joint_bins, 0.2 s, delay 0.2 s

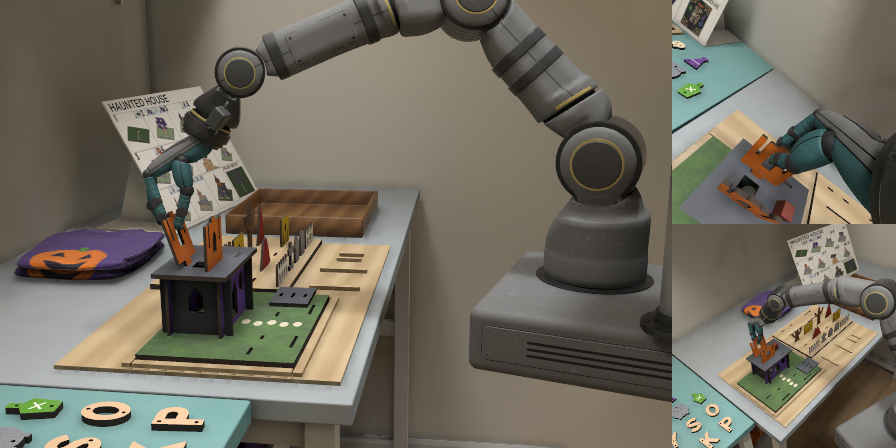R joints -2 34 26 81 -15 35 18, 567 235 161, -14 14 -98, 96 27 -10, 0, tips 13 31 105, 18 44 106, 4 44 106. Torso joints 520. Base. Camera -94 1107 415, 42 -88 -23, -90 -43 -1

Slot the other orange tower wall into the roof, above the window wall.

129 126 128 130 128 127 128 0 128 128 128 128 128 128 128 128 128 128 128 128 128
